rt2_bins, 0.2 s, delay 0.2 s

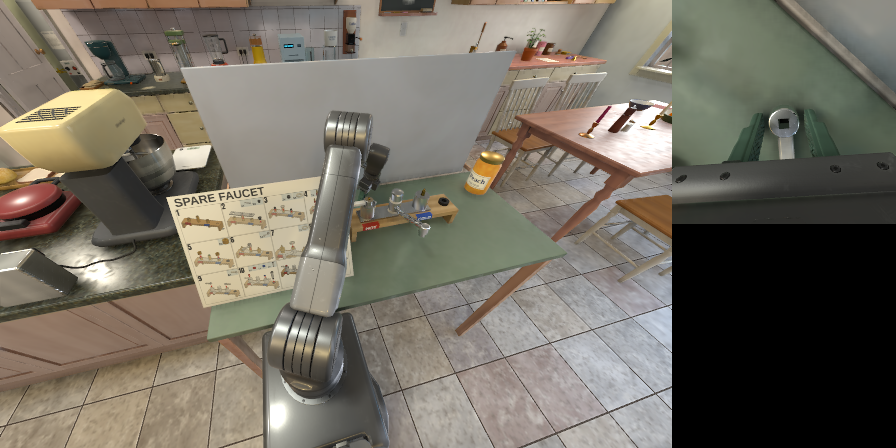R 661 -329 16, 15 14 -98, 69 -72 0, 43. Base. Head -14 46. Camera -89 -21 662, 68 -16 -72, -24 -97 0

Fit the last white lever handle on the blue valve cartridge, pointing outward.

0 128 128 128 127 129 128 252 128 128 128 128 128
